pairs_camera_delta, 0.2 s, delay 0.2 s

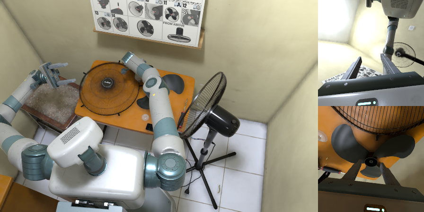R -39 -152 1776, 46 38 80, -1 -90 44, 72. L -435 -159 1397, 82 -4 -56, 32 85 41, 74. Base. Camera 2259, -3 -44 -90

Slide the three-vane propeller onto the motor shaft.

R: position x=+15 y=+11 z=+27 rotation rx=+0.1 ry=+0.0 rz=-0.1 | L: position x=+0 y=+0 z=+0 rotation rx=+0.0 ry=+0.1 rz=-0.1 | base forward=+0 left=+0 turn_left=+0.0
